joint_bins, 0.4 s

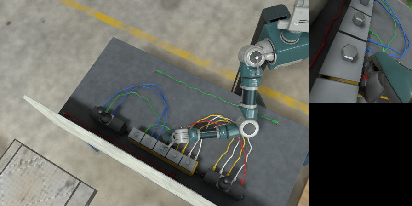R joints 52 10 97 88 -66 -70 55, 254 -624 48, 28 2 -96, -83 -50 -25, 0, tips 13 35 106, 18 57 109, 7 45 63, -10 43 56, -22 42 51. Torso joints 782. Base. Camera 695 -678 1760, -39 2 -92, 24 97 -9

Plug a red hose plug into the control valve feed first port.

129 126 129 129 128 130 138 0 128 128 128 128 128 128 128 128 128 128 128 128 128 128 128 128 128 128 128
